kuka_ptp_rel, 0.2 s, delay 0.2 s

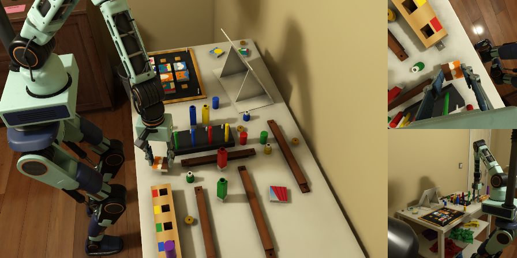R joints 16 38 -30 115 32 36 40, 361 -293 853, 0 -1 -100, -95 30 0, 49. Torso joints 357. Base. Camera 383 -996 1730, 9 68 -73, 98 -17 -4

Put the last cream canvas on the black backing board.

PTP_REL {A1 -1.88, A2 -6.84, A3 4.68, A4 8.27, A5 -6.34, A6 -4.00, A7 -13.25}
GRIP(41.3)
